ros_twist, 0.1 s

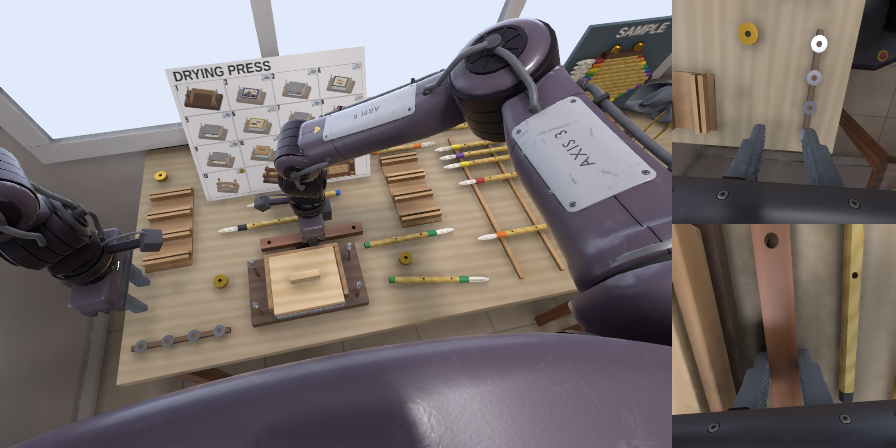R 488 -31 800, 0 0 -100, 100 0 0, 25. L 361 271 932, -1 0 -100, -100 0 1, 35. Base. Head -12 59. Camera 123 -12 1457, 50 -10 -86, -20 -98 0

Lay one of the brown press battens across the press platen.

right_twist: {linear: {x: -0.036, y: 0.014, z: 0.136}, angular: {x: 0.00, y: 0.00, z: 0.00}}
right_gripper: {position: 0.000}
left_twist: {linear: {x: 0.000, y: 0.000, z: 0.000}, angular: {x: 0.00, y: 0.00, z: 0.00}}
left_gripper: {position: 0.035}
cmd_vel: {linear: {x: 0.000, y: 0.000}, angular: {z: 0.00}}
head: {pan: 0.00, tilt: 0.00}
